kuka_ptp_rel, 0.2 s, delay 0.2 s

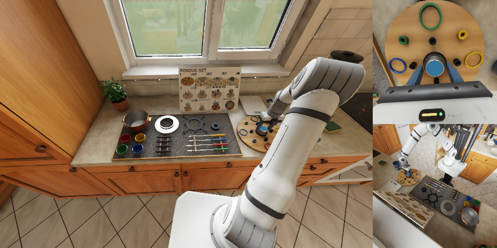R joints 24 39 96 0 45 -34, 580 -234 55, 0 0 -100, 18 -98 0, 60. Torso joints 558. Base. Camera 2 160 686, 66 9 -75, 13 -99 0

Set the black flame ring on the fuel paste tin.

PTP_REL {A1 -0.31, A2 -1.92, A3 -0.07, A4 -0.02, A5 1.95, A6 0.32}
GRIP(74.7)
